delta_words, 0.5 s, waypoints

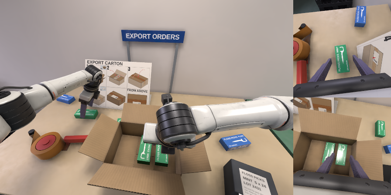R 65 402 238, 5 92 39, 99 0 -13, 62. L -349 472 490, -41 91 2, 6 0 100, 86. Base. Head 4 38. Camera 1372, 0 61 79, 100 0 0

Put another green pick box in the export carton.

R right 71 up 70 away 74 tipaway 4 ccw 14 tipright 11 open 25 L left 11 down 28 away 1 close 40 B500500500 E500499
